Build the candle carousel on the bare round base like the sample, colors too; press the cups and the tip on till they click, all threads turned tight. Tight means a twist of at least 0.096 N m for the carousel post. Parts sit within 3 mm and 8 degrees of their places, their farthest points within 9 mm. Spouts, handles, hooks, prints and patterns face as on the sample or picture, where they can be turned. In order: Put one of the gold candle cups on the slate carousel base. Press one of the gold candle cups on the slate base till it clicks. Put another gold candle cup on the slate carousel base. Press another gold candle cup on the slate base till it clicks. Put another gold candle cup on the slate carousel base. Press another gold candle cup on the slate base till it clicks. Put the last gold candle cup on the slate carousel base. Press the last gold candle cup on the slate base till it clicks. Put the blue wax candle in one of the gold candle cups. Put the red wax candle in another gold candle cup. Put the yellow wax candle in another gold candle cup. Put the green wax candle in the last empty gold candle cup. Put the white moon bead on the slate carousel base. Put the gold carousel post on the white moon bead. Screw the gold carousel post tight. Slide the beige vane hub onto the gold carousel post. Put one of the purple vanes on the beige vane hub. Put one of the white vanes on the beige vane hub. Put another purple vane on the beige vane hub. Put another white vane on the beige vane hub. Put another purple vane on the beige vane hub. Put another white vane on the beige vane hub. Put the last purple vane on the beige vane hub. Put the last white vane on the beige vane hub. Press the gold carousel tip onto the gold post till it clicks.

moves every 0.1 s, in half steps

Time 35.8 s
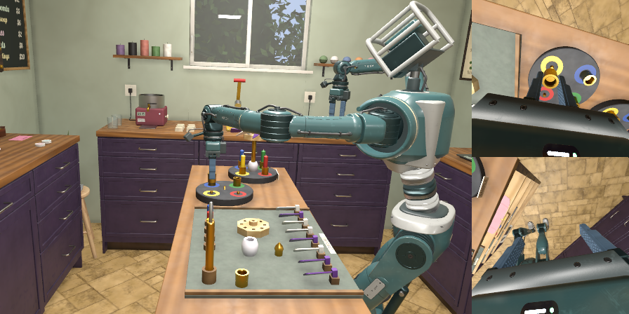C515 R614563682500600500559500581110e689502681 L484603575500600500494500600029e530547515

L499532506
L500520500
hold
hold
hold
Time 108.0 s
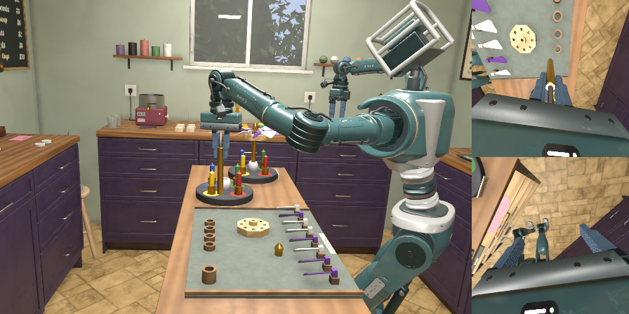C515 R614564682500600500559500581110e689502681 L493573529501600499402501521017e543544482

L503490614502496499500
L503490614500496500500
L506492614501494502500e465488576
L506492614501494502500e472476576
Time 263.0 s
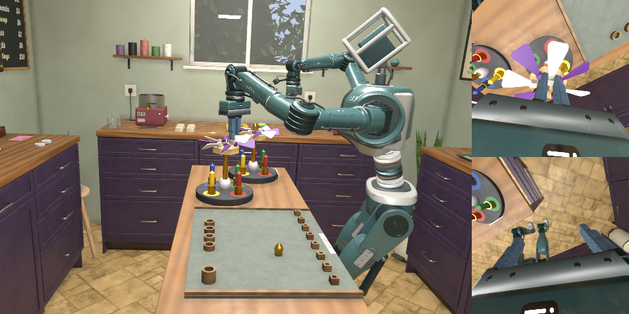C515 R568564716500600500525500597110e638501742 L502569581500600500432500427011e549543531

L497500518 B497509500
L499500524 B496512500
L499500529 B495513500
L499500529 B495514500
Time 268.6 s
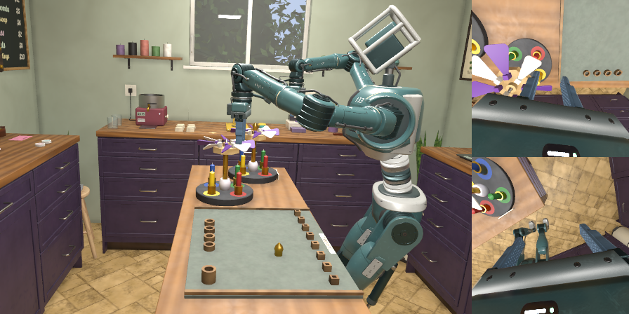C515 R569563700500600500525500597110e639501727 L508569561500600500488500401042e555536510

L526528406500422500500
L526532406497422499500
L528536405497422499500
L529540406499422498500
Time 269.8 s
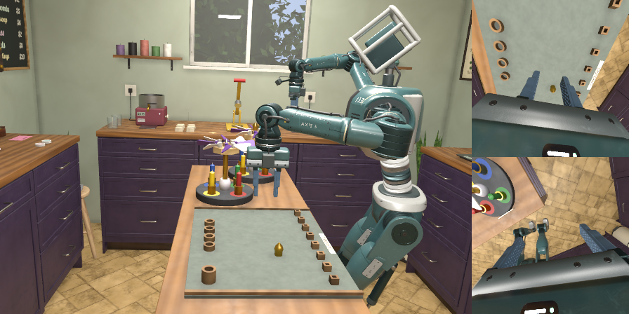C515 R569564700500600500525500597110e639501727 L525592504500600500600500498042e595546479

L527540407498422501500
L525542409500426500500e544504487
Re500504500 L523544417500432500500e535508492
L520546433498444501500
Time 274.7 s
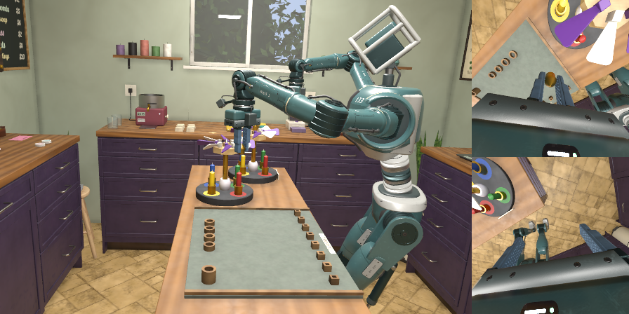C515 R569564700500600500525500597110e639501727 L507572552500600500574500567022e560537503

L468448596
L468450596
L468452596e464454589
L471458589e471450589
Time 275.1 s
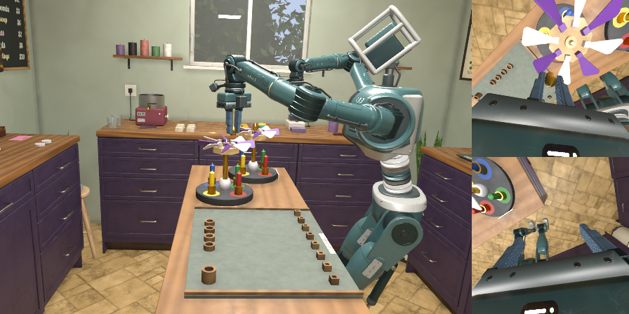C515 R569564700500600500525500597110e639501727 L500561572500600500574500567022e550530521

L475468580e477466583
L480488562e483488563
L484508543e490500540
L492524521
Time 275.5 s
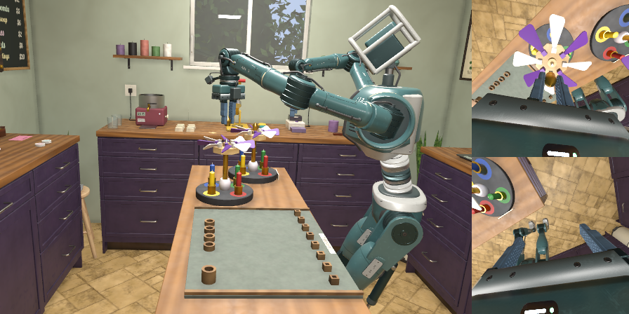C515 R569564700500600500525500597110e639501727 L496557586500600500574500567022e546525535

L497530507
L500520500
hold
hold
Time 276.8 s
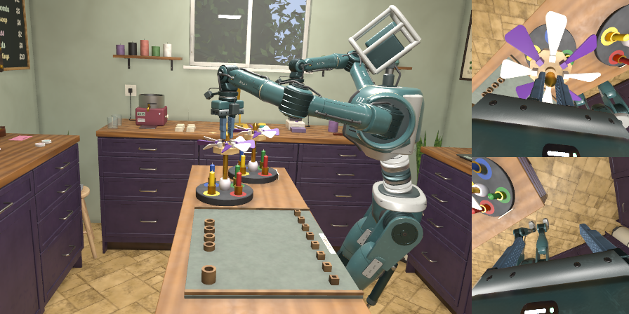C515 R569563700500600500525500597110e639501727 L495570587500600500574500567022e545532533

L500536500
L500536500
hold
L502520499
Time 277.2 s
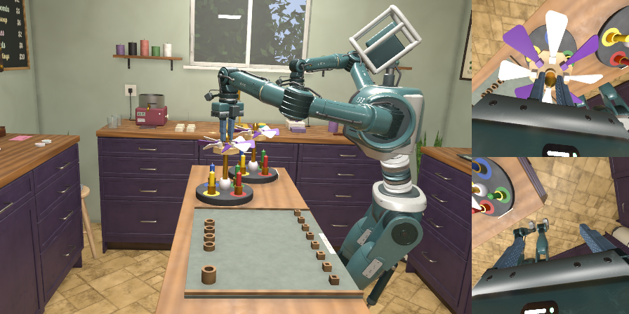C515 R569564700500600500525500597110e639501727 L495572587499600500574500567022e545533533

L500514500
L500506500
L500500500
hold
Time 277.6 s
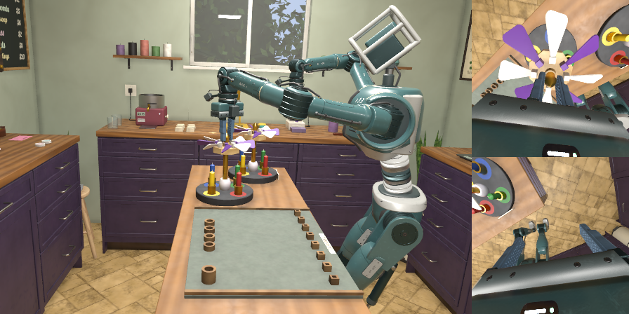C515 R569564700500600500525500597110e639501727 L495572587500600500574500567022e545533533

hold
hold
L500500500500500500510
hold
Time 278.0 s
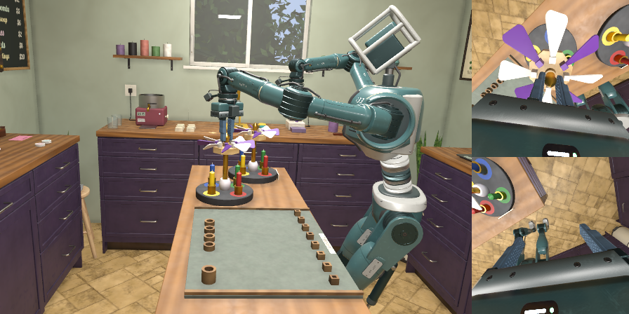C515 R569563700500600500525500597110e639501727 L495572587500600500574500567026e545533533

hold
hold
L500492500e503488501
L500476500
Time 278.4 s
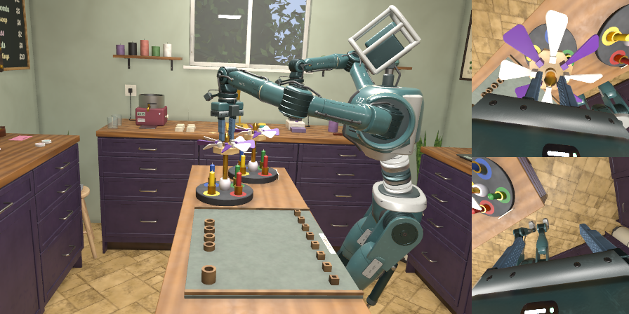C515 R569564700500600500525500597110e639501727 L495571587500600500574500567032e545532533

L501458502
L500444500
L493444485500498500500
L482458464500496500500
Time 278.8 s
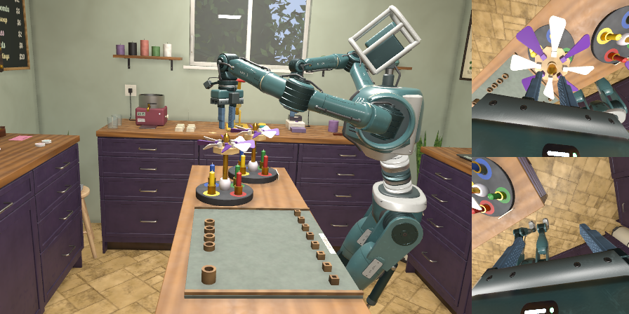C515 R569564700500600500525500597110e639501727 L495560585500600500574500568032e545527535

L471478438500492500500
L459494417500490500500
L457504409500490500500
L462510417500490500500e505502478
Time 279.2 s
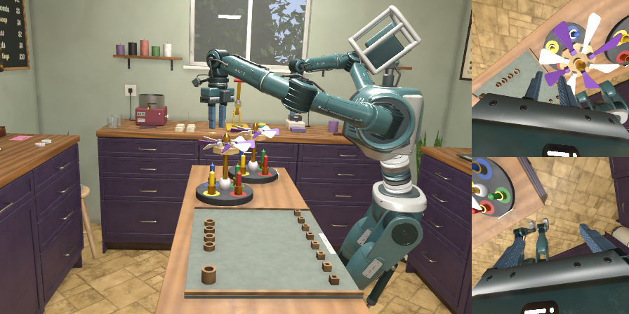C515 R569564700500600500525500597110e639502727 L487559568501600501569499573032e547527531

L471518435498492501500e504504481
L482528460498494501500e502512485
L489542479e502520485
L496550493e500522486
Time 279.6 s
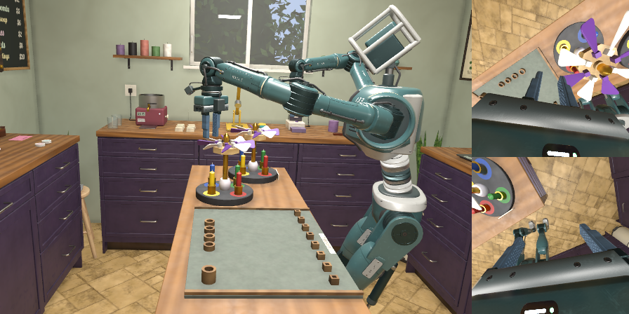C515 R569564700500600500525500597110e639501727 L483566560500600500566500575032e547529527

L499550498e502522485
L500544500e501516490
L501528502e500512493
L501514502
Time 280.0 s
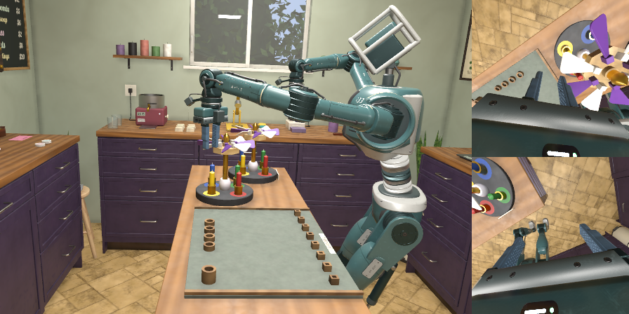C515 R569563700500600500525500597110e639501727 L483573561500600500566500575032e547533525

hold
hold
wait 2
L498498501
L497498502
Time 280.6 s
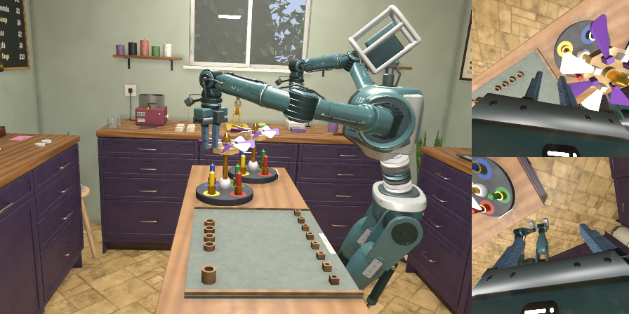C515 R569564700500600500525500597110e639501727 L483573561500600500566500575032e547533525

L496498505
L494498506
L494498506500502500500
L495500503500504500500
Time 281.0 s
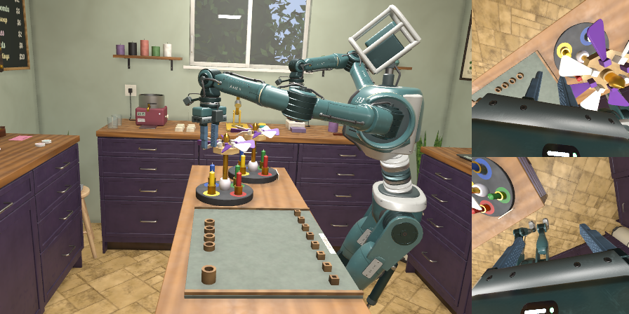C515 R569564700500600500525500597110e639501727 L482573562500600500567500574032e546533527

hold
hold
hold
L502484499
L505466497
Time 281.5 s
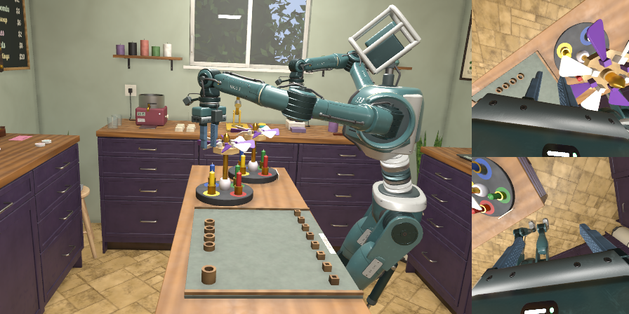C515 R569564700500600500525500597110e639501727 L482572562500600500567500574032e546533527

L508444497
L515434498500500500528
L541442498
L573458496e529482441
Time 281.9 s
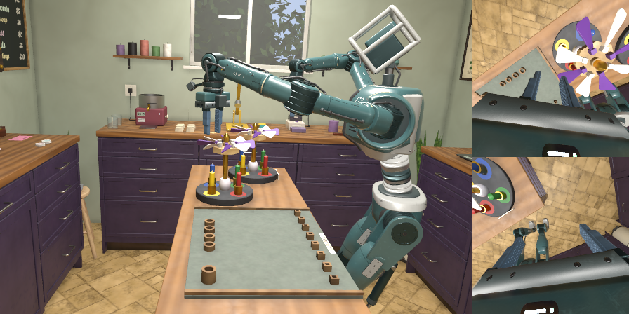C515 R569564700500600500525500597110e639501727 L484561561500600500567500574038e548528526

L596470491e539490423
L608476491e546486424
L609480493e548488430
L609482493e549484439
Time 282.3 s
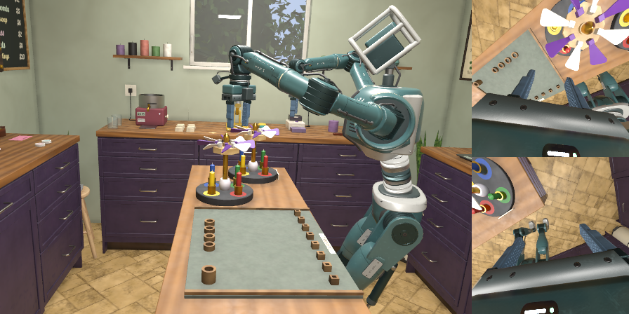C515 R569564700500600500525500597110e639501727 L508555560499600500567501574060e557525510

L609482493e549486446
L602482493e544492453
L579486495
L553492498
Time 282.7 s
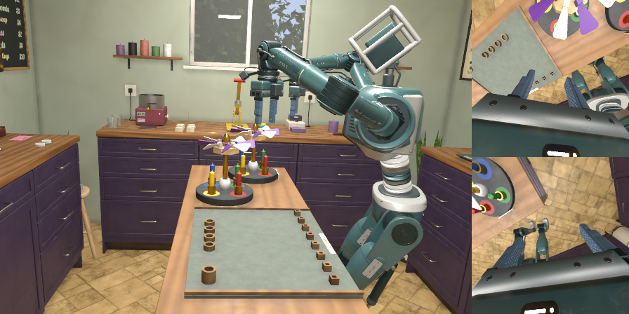C515 R569564700500600500525500597110e639501727 L526551558499600500567501574060e566523500

L525496498
hold
hold
L500502500502500499500
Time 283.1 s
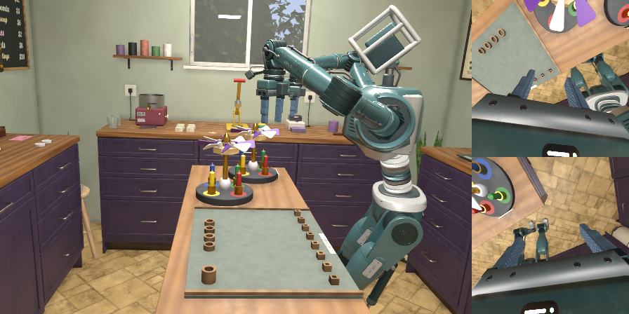C515 R569564700500600500525500597110e639501727 L531550558500600500567500574060e567524499

hold
hold
hold
hold
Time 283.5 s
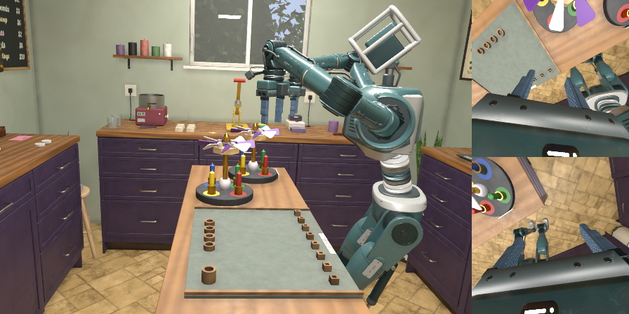C515 R569564700500600500525500597110e639501727 L531551558500600500567500574060e567524499

hold
hold
hold
hold
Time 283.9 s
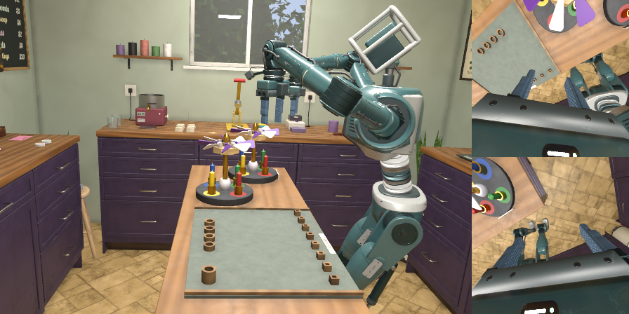C515 R569564700500600500525500597110e639501727 L531551558500600500567500574060e567524499

hold
hold
hold
hold
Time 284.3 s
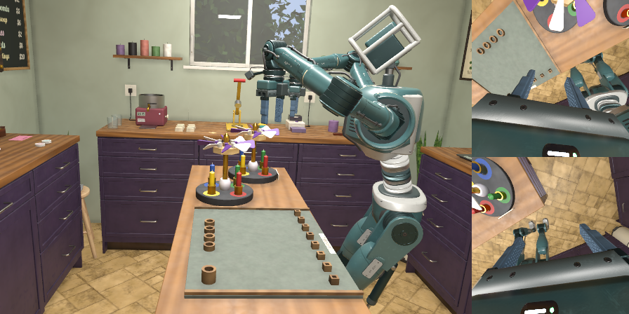C515 R569564700500600500525500597110e639501727 L531551558500600500567500574060e567524499

done
